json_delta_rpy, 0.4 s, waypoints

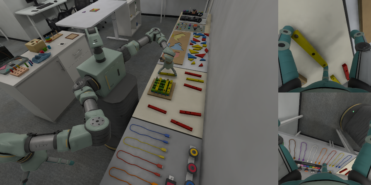R 165 -586 198, 0 0 -100, 0 100 0, 142, tips 0 -108 127, 96 55 129, -96 55 129. L 342 471 31, -8 35 -93, -22 91 36, 142, tips 0 80 146, 81 -41 142, -80 -40 142. Base. Camera 621 -488 838, -36 55 -75, 87 49 -5

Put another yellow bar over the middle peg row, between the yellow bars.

{"right": {"position": {"x": -0.3, "y": -0.1, "z": 0.0}, "thumb": {"thumb_x": 0.0, "thumb_y": -0.7, "thumb_z": -0.7}, "index": {"index_x": 0.2, "index_y": 0.2, "index_z": -0.3}, "middle": {"middle_x": -0.2, "middle_y": 0.2, "middle_z": -0.3}}, "left": {"position": {"x": 8.1, "y": -14.6, "z": 72.7}, "rotation": {"roll": 0.2, "pitch": -0.1, "yaw": -7.8}, "thumb": {"thumb_x": 0.0, "thumb_y": 0.8, "thumb_z": -0.5}, "index": {"index_x": -15.7, "index_y": 3.6, "index_z": 5.9}, "middle": {"middle_x": 17.0, "middle_y": 3.9, "middle_z": 6.5}}, "base": {"forward": 0.0, "left": -0.1, "turn_left": 0.0}}
